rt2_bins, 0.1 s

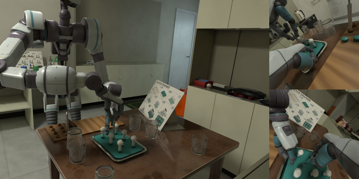R 592 133 145, 1 2 -100, 25 97 2, 0, tips 23 44 153, 24 72 155, 9 55 88. L 463 175 24, 3 -3 -100, -91 41 -4, 0, tips 45 -95 117, 40 -136 149, 8 -50 80. Base. Camera 1494 -330 572, -81 53 -24, 53 85 7

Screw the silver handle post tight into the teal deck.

0 128 128 128 128 128 128 246 127 126 128 127 131 128 128 128 128 128 128 128 128 128 128 255 128 128 128 128 128 128 128 128 128 128 128 128
